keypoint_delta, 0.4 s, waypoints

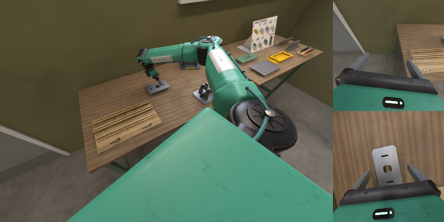R -67 539 685, 33 93 18, 46 1 -89, 110. L -596 332 74, -26 63 73, 95 5 30, 110. Base. Head -41 54. Camera 631, 0 81 59, 100 0 0

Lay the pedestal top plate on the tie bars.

R494576507497498502503499505 L501500500499499500499499500 B500500500
